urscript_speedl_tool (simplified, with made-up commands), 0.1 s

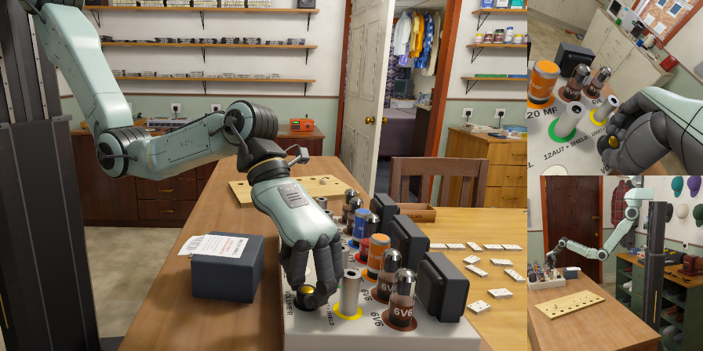R 69 306 450, 3 100 -5, 54 -6 -84, 23, tips 19 33 148, 31 75 150, 8 75 150, -13 52 67. Base. Camera 388, 0 29 96, 100 -1 0

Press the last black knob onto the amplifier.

speedl(in_tool([0.000, -0.001, 0.039, 0.00, 0.00, 0.00]), a=5)
rq_move(240)
set_thumb([0.016, 0.128, -0.065])
set_index([-0.009, -0.067, -0.030])
set_middle([-0.004, -0.056, -0.030])
set_ring([0.000, -0.004, 0.011])
set_base([0.000, 0.000, 0.00])
